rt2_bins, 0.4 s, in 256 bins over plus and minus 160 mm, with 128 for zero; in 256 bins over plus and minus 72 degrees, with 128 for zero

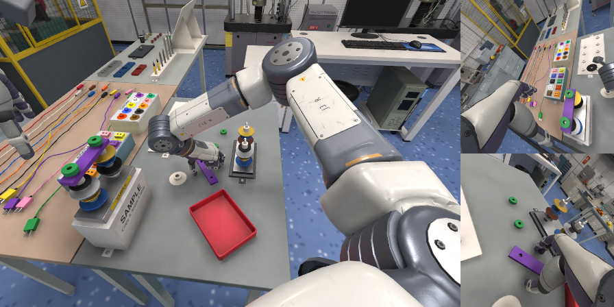R 540 -254 16, 0 0 -100, -12 -99 0, 64, tips 15 7 124, 24 86 125, 7 86 125, -10 41 64, -22 39 58. L 524 63 328, 0 0 -100, -100 0 0, 96, tips 15 12 123, 21 -106 124, 4 -106 125, -13 -107 122, -28 -104 102. Base. Head -36 45. Camera 116 -48 538, 58 -42 -70, -58 -81 0

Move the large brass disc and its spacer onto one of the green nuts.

0 128 128 147 128 128 128 85 128 128 128 128 128 128 128 128 128 128 127 129 128 128 129 128 128 128 128 128 128 0 128 128 128 128 128 128 128 128 128 128 128 128 128 128 128 128 128 128 128 128
